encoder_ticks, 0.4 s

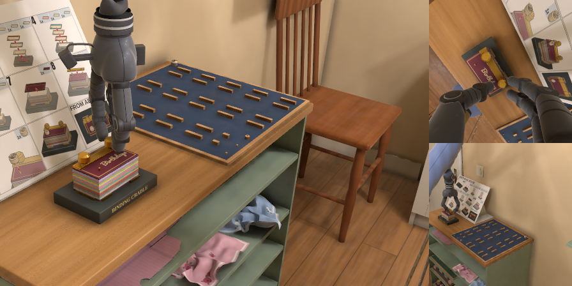R joints 131 -1 -134 105 -38 30 -120, 689 113 897, 0 0 -100, 70 -72 0, 25, tips 0 -25 177, 15 23 178, -15 23 178. Torso joints 562. Camera 264 880 1346, 27 -84 -46, -94 -34 7
3543,2036,522,3248,1619,2384,678,25,0,-25,177,15,23,178,-15,23,178,562

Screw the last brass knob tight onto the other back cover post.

3535,2046,534,3247,1601,2381,677,9,0,-16,177,15,18,178,-15,13,178,561
